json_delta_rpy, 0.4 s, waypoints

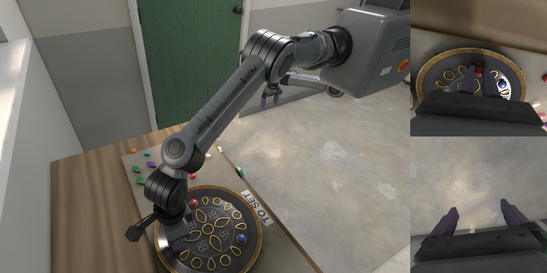R 528 -81 577, 0 0 -100, 0 100 0, 94. L -172 852 819, 0 0 -100, 100 -1 0, 20. Base. Camera -474 922 1410, 68 -36 -64, -47 -88 -1

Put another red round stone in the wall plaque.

{"right": {"position": {"x": 0.0, "y": 0.1, "z": 0.1}}, "left": {"position": {"x": -1.1, "y": 0.1, "z": -8.8}, "rotation": {"roll": 0.4, "pitch": -0.2, "yaw": 0.1}, "grip": 0.10}, "base": {"forward": 0.1, "left": -0.1, "turn_left": 0.0}}
